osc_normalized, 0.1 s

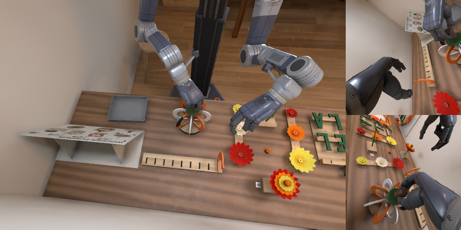R 444 71 201, 0 0 -100, 46 89 0, 18, tips 15 30 124, 24 64 126, 6 63 125, -10 43 56, -22 42 51. L 534 275 305, 36 5 -93, -58 79 -18, 63, tips 15 -8 124, 24 -85 126, 6 -86 125, -10 -40 66, -21 -39 59. Base. Camera 834 150 908, -39 -18 -90, -34 94 -4

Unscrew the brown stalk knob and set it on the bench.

[0.000, 0.000, 0.000, 0.000, 0.000, 0.000, 0.94, -0.004, -0.006, -0.002, 0.000, 0.000, 0.000, 0.000, 0.000, 0.000, 0.000, 0.000, 0.000, 0.000, 0.000, 0.000, 0.000, 0.000, 0.000, 0.000, 0.000, 0.000, -0.30, 0.000, 0.000, 0.000, 0.000, 0.000, 0.000, 0.000, 0.000, 0.000, 0.000, 0.000, 0.000, 0.000, 0.000, 0.000, 0.000, 0.000, 0.000]
